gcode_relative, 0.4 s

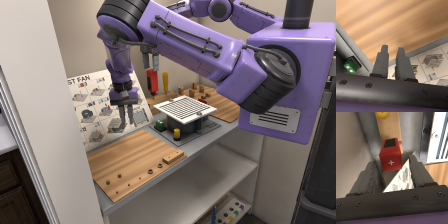R 658 -154 241, 1 1 -100, -97 25 -1, 62. L 534 173 133, 0 1 -100, 80 59 1, 18. Base. Camera -16 702 522, 51 -74 -44, -84 -55 -5

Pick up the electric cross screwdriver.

T1 G91 G1 X0.8 Y-0.3 Z-47.4 A0.1 B0.1 C0.9 S62.3
